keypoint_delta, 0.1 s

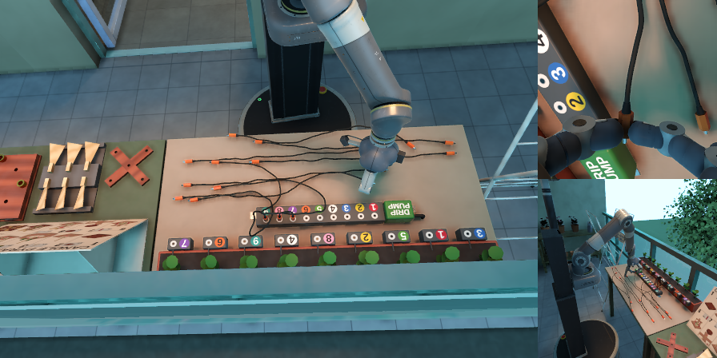R 231 940 412, 0 98 -22, 45 20 87, 3, tips 0 -16 157, 30 101 173, 0 11 160, -30 99 175. Base. Camera 1009, -6 91 41, 100 7 0

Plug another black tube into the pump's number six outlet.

R494490498477498500469498493t500516490i500496502m500475482r500500499 B500500500
